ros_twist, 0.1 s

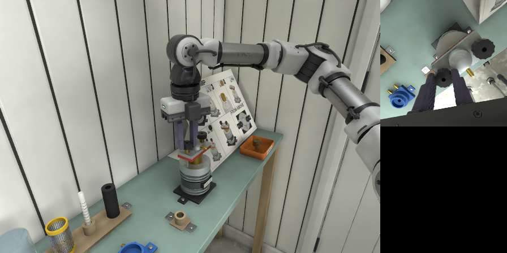R 662 134 174, 0 0 -100, -25 -97 0, 26. Camera 276 469 445, 68 -61 -41, -67 -74 -2

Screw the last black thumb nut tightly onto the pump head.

twist: {linear: {x: 0.000, y: 0.000, z: 0.000}, angular: {x: 0.00, y: 0.00, z: -2.10}}
gripper: {position: 0.016}
